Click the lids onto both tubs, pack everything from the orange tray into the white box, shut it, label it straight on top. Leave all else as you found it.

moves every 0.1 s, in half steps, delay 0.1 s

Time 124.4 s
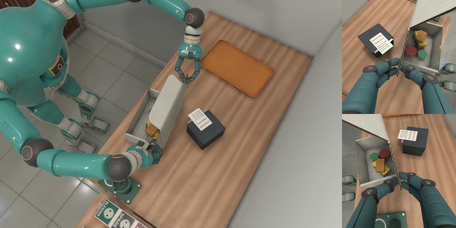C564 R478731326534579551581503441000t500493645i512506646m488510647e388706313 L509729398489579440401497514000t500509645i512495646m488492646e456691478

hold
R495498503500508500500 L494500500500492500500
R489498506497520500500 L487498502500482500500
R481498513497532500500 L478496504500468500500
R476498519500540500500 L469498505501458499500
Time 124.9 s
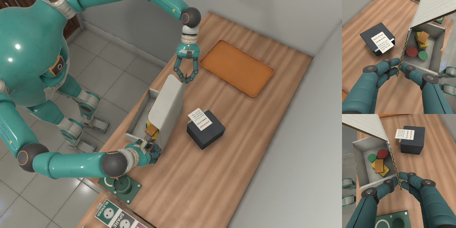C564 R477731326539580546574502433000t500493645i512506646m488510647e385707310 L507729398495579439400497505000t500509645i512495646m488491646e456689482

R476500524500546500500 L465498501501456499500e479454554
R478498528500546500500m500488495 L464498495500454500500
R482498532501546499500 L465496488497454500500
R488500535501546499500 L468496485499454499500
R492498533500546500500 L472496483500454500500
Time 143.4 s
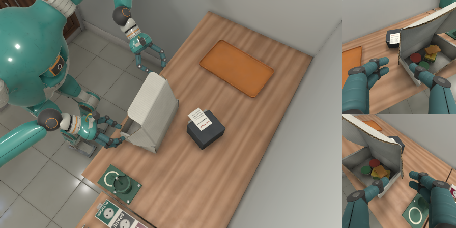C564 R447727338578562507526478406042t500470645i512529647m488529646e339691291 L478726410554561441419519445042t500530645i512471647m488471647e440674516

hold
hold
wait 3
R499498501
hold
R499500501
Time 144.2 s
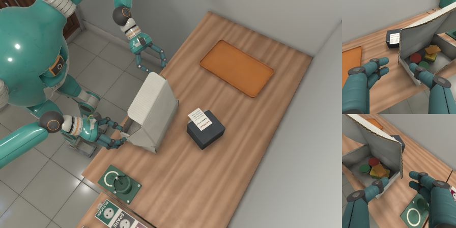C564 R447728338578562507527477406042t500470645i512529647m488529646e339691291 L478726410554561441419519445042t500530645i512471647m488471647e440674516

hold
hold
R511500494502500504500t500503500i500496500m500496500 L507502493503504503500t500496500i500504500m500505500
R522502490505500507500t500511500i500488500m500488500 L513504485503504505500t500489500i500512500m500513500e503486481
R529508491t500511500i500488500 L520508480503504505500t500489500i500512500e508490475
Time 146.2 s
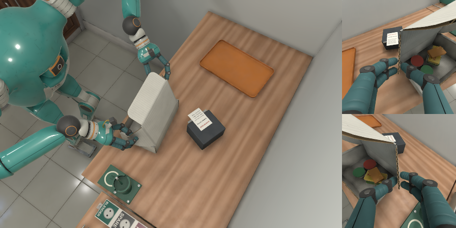C564 R458734337576565509528481406003t500490646i512509647m488510647e349694292 L485733402550564441416518448004t500511646i512490647m488490647e445674506

Rt500502499i500499499m500498499 Lt500495500i500505500m500505500
Rt500505497i500496498m500495498 Lt500497498i500502499m500503499
Rt500509495i500493496m500493496 Lt500493496i500505497m500505497
Rt500511495i500492497m500492496 Lt500489494i500508496m500508496
Ri500492497m500491496 Lm500508496
R499500501500502500500 L499500499t500489495m500508496
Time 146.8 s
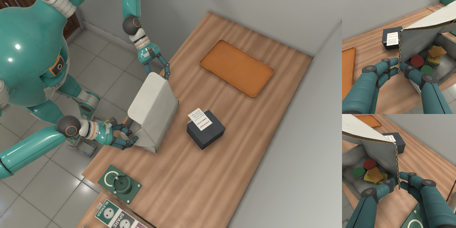C564 R458734337576565509528481406000t500492645i512507646m488508646e349694292 L485733402550564441416518448000t500508645i512492646m488493647e445674506

R499500504503508500500 L497500497499494501500
R498500509504516498500 L493502496496486502500
R497502516508528497500 L487502491492474503500
R497502521511538496500 L485502487490466505500
R500502524512542495500 L485502484488462505500e514496451
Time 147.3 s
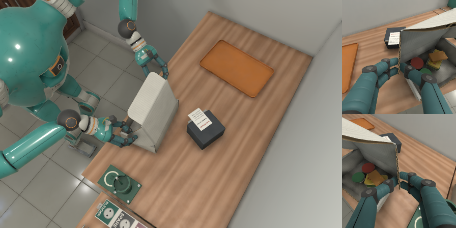C564 R457734339577564500512485402000t500492645i512507646m488508647e352695293 L483733400557563446424514436000t500508645i512492646m488493646e446675504

R502500525512544492500 L483500483488460505500
R503500524512544492500 L485500481488460505500
R503502524512544492500 L486502482488460505500
R502506525511542491500 L484508485486462498500
R499512526508538485500e562518533 L478518489484468491500
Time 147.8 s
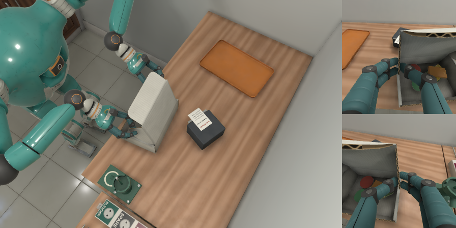C564 R458735345576560475471496404000t500492645i512507647m488508647e367700298 L480733397571560463453502412000t500508645i512492647m488492646e450674489

R487524521500524476500e538526520 L476528497483482483500e512522450
R478532516492510469500 L476534506484494475500e510528461
R479528511490502475500 L481530507490500478500e511532475
R486520507493500483500 L488522505495502488500e506522484
R495510503 L495510503497502495500e502512494
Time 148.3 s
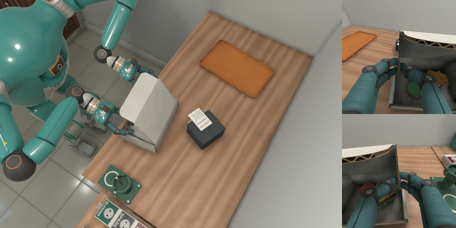C564 R454741349582543462457502410000t500492645i512507646m488508647e375707302 L475739397584542466463498407000t500508645i512492647m488492646e453680477

R497504503499500499500
L500502500
R500500500
Lt500492497i500507498m500506498
Lt500497499i500502499m500502499
Lt500501500i500499500m500499500
Lt500502500i500498500m500498500
Lt500504500i500497500m500497500
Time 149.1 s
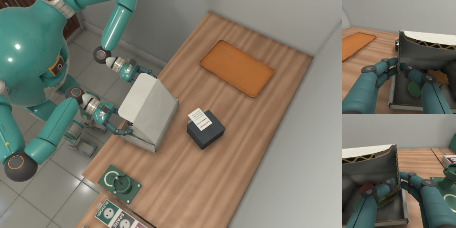C564 R453741349583541462457502410000t500492645i512507646m488508647e375709303 L474740397584541465463498407001t500509646i512491647m488491647e453682477

Lt500505500i500496500m500496500
Lt500509500i500491500m500491500
Li500491499m500491499
Li500495500m500492499
Lm500496499
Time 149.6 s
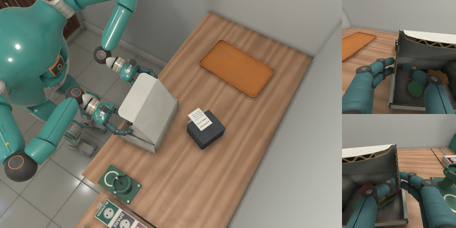C564 R453741349583541462457502410000t500492645i512507646m488508647e375709303 L474740397584541465463498407020t500518646i512481646m488480646e453682477

Li500501500m500501500
L499500501
L495500503
L488498505
L479498508
L467496513
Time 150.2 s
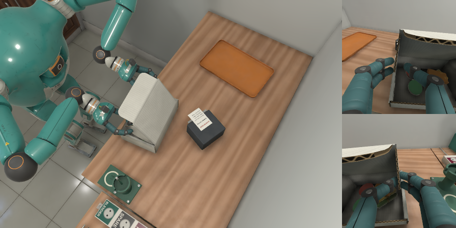C564 R453741349583541462457502410000t500492645i512507646m488508647e375709303 L473740398584541465463498407020t500519646i512482647m488481646e453682477

L457494521500502503500
L462494528501506508500
L478498537501510514500
L507504546503518527500e479482617
L536508553504528535500e459484661
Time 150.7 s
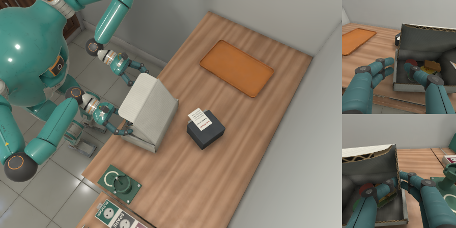C564 R453741349583541462457502410000t500492645i512507646m488508647e375709303 L464739404580546462459496409020t500519646i512482647m488481646e453680483

L551504554504532541500
L561496546501530541500
L562478523499526534500
L565460502500522527500
L567450487501518523500
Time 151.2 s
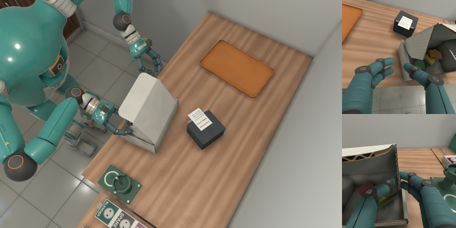C564 R453741349583541462457502410000t500492645i512507646m488508647e375709303 L477739415548569446441480422020t500519646i512482647m488481646e441677517

L571446480501516520500e515498471
L566446465500516521500
L549456439502520525500
L526466416502522528500
L503486406502522528500
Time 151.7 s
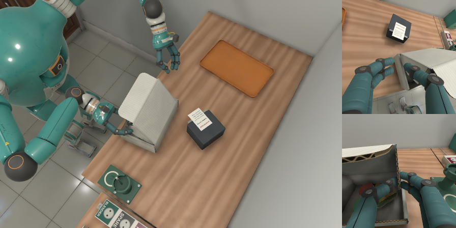C564 R453741349583541462457502410000t500492645i512507646m488508647e375709303 L493725407523577440435466432020t500519646i512482647m488481646e445676507

L487498412499518523500
L477510426498510514500
L470516449500504506500
L470516468
L474516485
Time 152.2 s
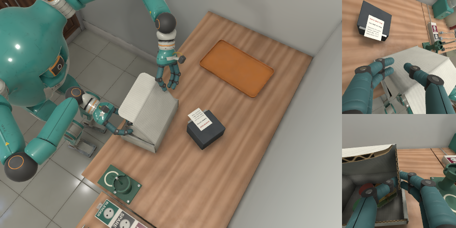C564 R453741349583541462457502410000t500492645i512507646m488508647e376709303 L489725385501579439433455441020t500519646i512482647m488481646e452679486

L480514498
L486510504499500501500e496494510
hold
L499502501
Lm500501501
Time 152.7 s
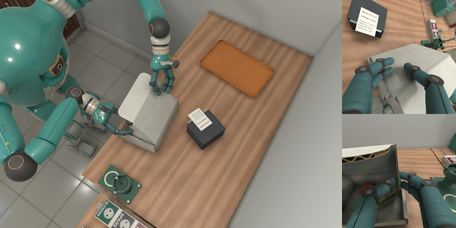C564 R453741349583541462457502410000t500492645i512507646m488508647e375709303 L484727384501579438433454441020t500519646i512482647m488481646e452678487

hold
Rt500506498i500495498m500494498
R497498503t500501500i500499500m500499500
R489496506t500499500i500501500m500501500
R477492511t500498500i500503500m500502500
R466486508503502500500t500496499i500504499m500503499
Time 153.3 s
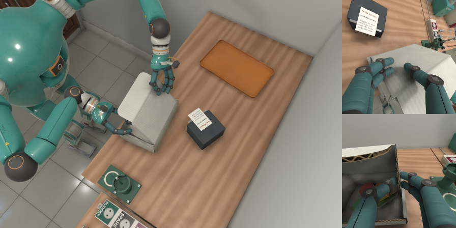C564 R452741350583541462457502410001t500491646i512509647m488510647e376709303 L484728384500579438433454441020t500519646i512482647m488483647e452678487

R459478495510508498500t500494499i500506499m500506499 Lm500499500
R454468473520514499500t500486500i500514500m500514499
R454458446531524498500t500480500i500520501m500521500
R458450436541532496500t500471498i500524500m500524500
R473448452544534496500t500473498i500522500m500521500e455462482 Lm500499500
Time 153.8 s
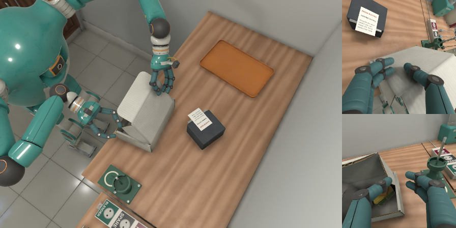C564 R440732343578547459446519418035t500473646i512525647m488526647e368705298 L484728384500579438433454441020t500519646i512482647m488483647e452678487

R489446477542532497500t500485500
R504442498542532497500t500497501
R512444511544534496500t500502501e532474518
R517444520544534496500e538458526 Lm500499500
R520444529542532497500e533444529 Le499498501
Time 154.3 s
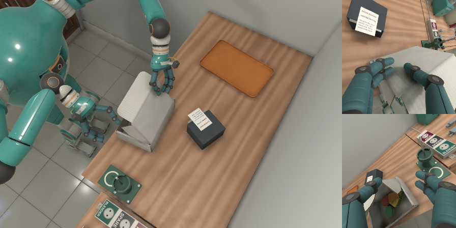C564 R439718340567562459426548453070t500455646i512543647m488542647e365697298 L484728384500579438433454441020t500519646i512482647m488482647e452678487

R526446534542532497500e532438533
R532454542542532497500e533442538
R542460556542532495500e540444546
R551474569539530495500e549450556 Lm500499500
R559486581535526496500e561468564
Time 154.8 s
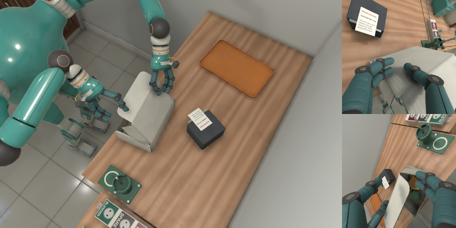C564 R448705352557575467420560499070t500455646i512543647m488543647e375681307 L484728384501579438433454441020t500519646i512482647m488482647e452678487

R562498584530522497500e563488564
R559502579527520497500
R548500566522518496500
R533500548515512498500
R520500526510506498500
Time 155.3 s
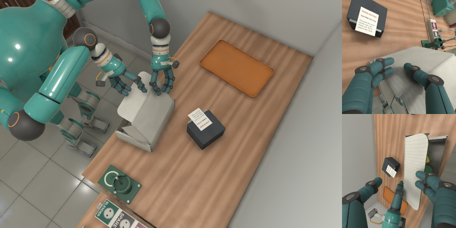C564 R462705372552582476424558530070t500455646i512543647m488543647e391677325 L484728384501579438433454441020t500519646i512482647m488482646e452678487

R509500511
R501500501
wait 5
Lm500500501
hold
hold
R501512496
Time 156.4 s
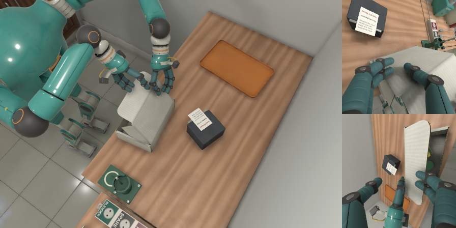C564 R464705374553582477425557533070t500455646i512543647m488543647e393678327 L484728384501579438433454441020t500519646i512482647m488482647e452678487

R501524493
R500526494
R494522500 Lm500499500
R492520503
R495522503
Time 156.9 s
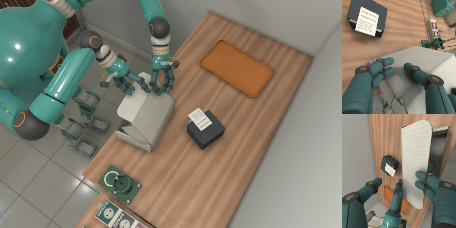C564 R464710374553582477425557533070t500455646i512542647m488542647e393680326 L484728384501579438433454441020t500519646i512482647m488482647e452678487

R495522503 L499502501
R495524503500500503500m500501500 L496502502
R495526503502500504500i500502500 L496504502
R496526502502500504500m500502500 L496504502m500499499
R496526502503500505500i500503500 L495504503
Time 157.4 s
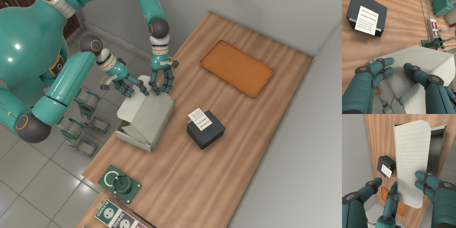C564 R462716374551583478424556533069t500455646i512541646m488542646e393683325 L484728384501579438433454441020t500519646i512482647m488482647e452678487

R496528502502500507500 L495506503
R499526501502500507500i500504500m500503500 L493506502
R500524500502500507500 L492508503m500500501
R501524499503500508500 L492508503
R501522499503500508500i500501500m500503501 L495506503
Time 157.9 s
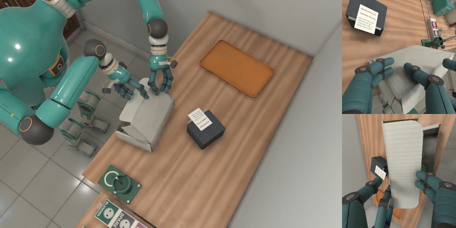C564 R461722375546586480421551534071t500455646i512544646m488542646e394686324 L482729385501579438433455441020t500519646i512482647m488482646e451678488

R501516499i500499500 L496506502
Lm500499501
Ri500498500
hold
L497504500
L497502500m500498501
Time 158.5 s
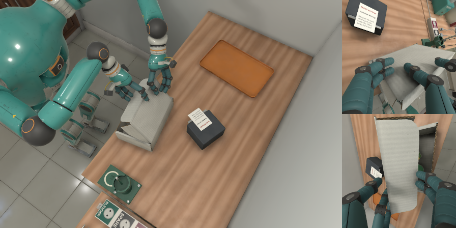C564 R461725375543588481419547535071t500455646i512543646m488543647e395688324 L482729385501579438433455441019t500519646i512482647m488483646e451678489

Rm500502500 L496498499
L492486501
L488476505
L485468505
L485466505
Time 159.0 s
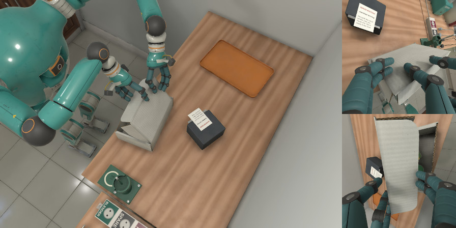C564 R461725375543588481419547535071t500455646i512543646m488544647e395688324 L480726386501579438433455441021t500519646i512482647m488479648e451677490

Rm500501500 L486468504m500502499
L488476505m500503499
R501500499500500500500 L488484505
L489492504m500503499
L490498502
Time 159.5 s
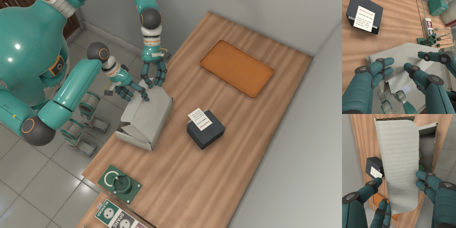C564 R461725375543588481419547535071t500455646i512543646m488545646e395688324 L477720387501579438433454441021t500519646i512482647m488480647e449674492

Rm500499500 L492504503m500504499
L492506503
Rm500497500 L492508503m500505499
Rm500496500 L492510501
Rm500495500 L492512501
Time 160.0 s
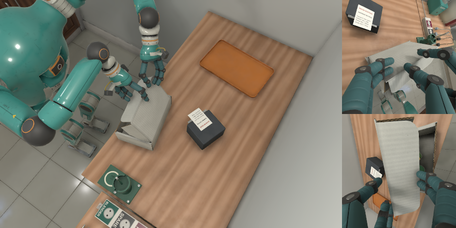C564 R461725375543589481419546535073t500455646i512544646m488546646e395688324 L475720388501579438433455441020t500519646i512482647m488481647e449673494

Ri500498500
Ri500497500m500494501 Lm500504499
Rm500493501
hold
Ri500496500m500492500
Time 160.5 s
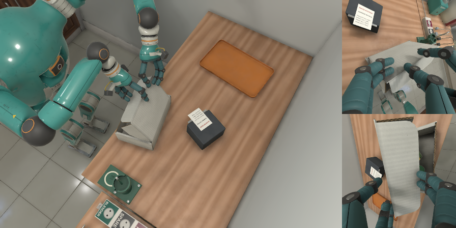C564 R461725375542589481419546535073t500456646i512545647m488546647e395688324 L475720388501579438433455441020t500519646i512482646m488482646e448673494

Rt500504500i500499500m500498500
R497500500500492497500i500497500m500497500
R493502499500484497500t500512499i500491500m500491500 Lm500503500
R493504499500484500500t500519497i500484499m500484499
R497506500500492500500t500523495i500480498m500481498
R499506501t500496501i500497500m500496500 Lm500500501
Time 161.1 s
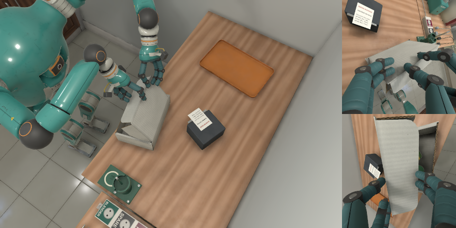C564 R459726375544588485416547528060t500464645i512541647m488542647e393688322 L474721388501579438433455441019t500519646i512482647m488484646e449673494

R496506502t500495501i500497500
R493508502t500494501i500497500m500496500 Lm500499501
R493510502t500497500i500498500 Lm500498500
R493510502m500498500
R493510502 Lm500497500
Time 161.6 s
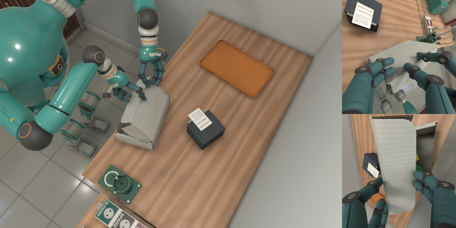C564 R458727375545588485416547527063t500458646i512538647m488537647e393689321 L474721388501579438433455441019t500519646i512482647m488484646e449674494

R493510502t500501500i500498500m500498500 L497504500
R493512502t500506500i500496500m500497500 L497504500m500497501
R492514503t500512499i500493499m500494499 L496506502
R492514503t500518498i500490498m500491499 L492508503m500497501
R490516502m500492499 L492508503m500496502
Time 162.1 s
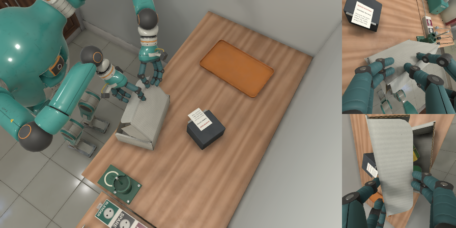C564 R457728376546588485417548527063t500454646i512534647m488533646e392689321 L474721388501579438433454441019t500519646i512482647m488484646e449674494

R493512502t500513499i500494499m500492499 L495502503m500499500
R496512502500500503500t500509499i500496499m500494499 L496502502m500501500
Rt500506500i500498500m500496500
Rt500505500i500499500m500497500
Rt500504500i500499500m500497500
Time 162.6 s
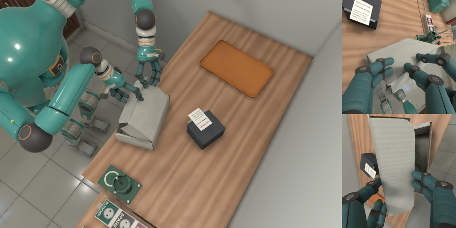C564 R455730376545588485416547527061t500457645i512534646m488535646e392690320 L472722389501579438433454441020t500519646i512482647m488481647e448674495

R500506500t500503501i500499500m500498500
Ri500500499
R500506500t500502500 L504498501
R497512500502498504500i500501500m500499500 L513492506
R496520499502496507500i500500501m500498500 L522484514
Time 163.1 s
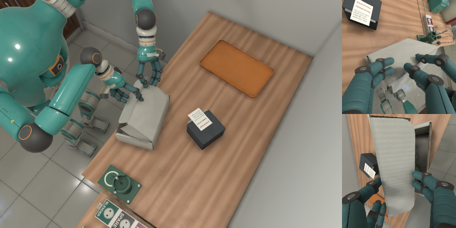C564 R455730376545588486416547527061t500457646i512535646m488535647e392690320 L472722389500579438433454441020t500519646i512482647m488482647e448674495

R497524500502496507500t500504500 L530480524
R497526500503498508500i500499500 L535482533
R499528499502500510500t500503500 L541486544e494504524
R501530499502500510500t500502500 L543488554e493502526
R504530498502500510500i500499500m500498500e504506504 L545488558
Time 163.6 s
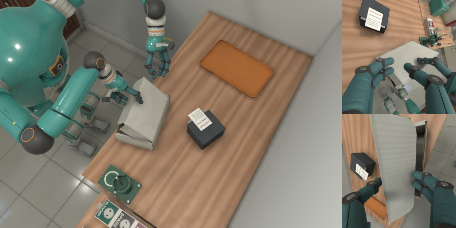C564 R454736376538592488412540526061t500457645i512536647m488536647e392693320 L481717398500579438433454441020t500519646i512482647m488482647e448675499

R505528497504500511500 L540490554
R505528497504500511500 L532492542
R508528497502500510500t500503500 L523496528
R508526497502500510500t500505500i500497499m500496499 L511498512
R505524497503500508500t500507500i500496499m500495499
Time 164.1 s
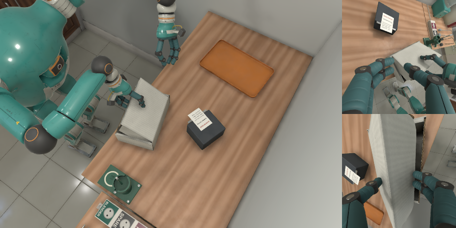C564 R455742376531595491409532527063t500456645i512537647m488536647e394695321 L490715409500579438433454442020t500519646i512482647m488482647e446676505

Rm500494499
Ri500496500
Rt500503500i500497500m500496500
Rt500502500i500498500
Rt500501500m500497500
Ri500499500
Rm500498500 L503500500
Rt500501501
hold
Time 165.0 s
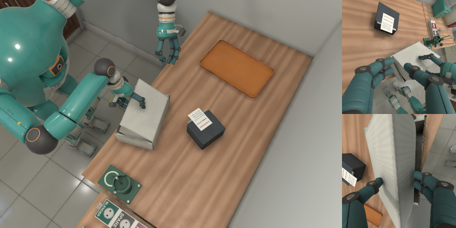C564 R455743376529595492409530527061t500458645i512536647m488536647e394697321 L490715410501579438433454441020t500519646i512482647m488482647e446676505

L501502499
Rt500501500
hold
R503512500502500504500t500502500
R504520498501500508500
R504526498502500513500
R504530498504500514500t500504500i500497500m500495499
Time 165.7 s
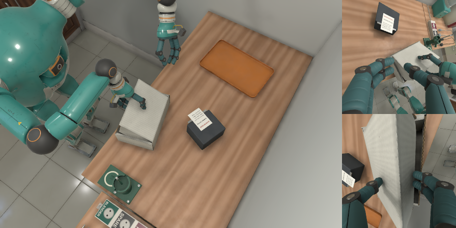C564 R455745376527596492408528527063t500457645i512537647m488537647e394697321 L490715409501579438433454441020t500519646i512482647m488482647e446676505

R501530499504500514500t500507500i500494500m500492499
R500528500504500511500i500494499
R500522500502500510500t500504500m500493499
R500516500502500507500t500501500i500496499m500495499
Ri500497499m500496499
